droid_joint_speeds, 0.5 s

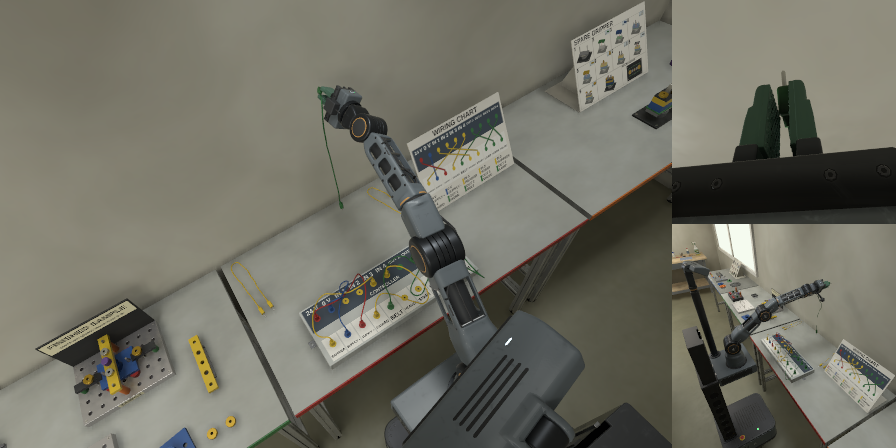R joints 9 45 33 42 16 -96, 810 -84 595, 100 3 0, -2 57 -82, 12. Torso joints 581. Base. Camera -36 318 1287, 55 -22 -81, -54 -83 -13

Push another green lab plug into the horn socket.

[0.07, -0.34, 1.09, 0.37, 0.06, -0.07, 1.00, 0.000, 0.000, 0.000, 0.000]
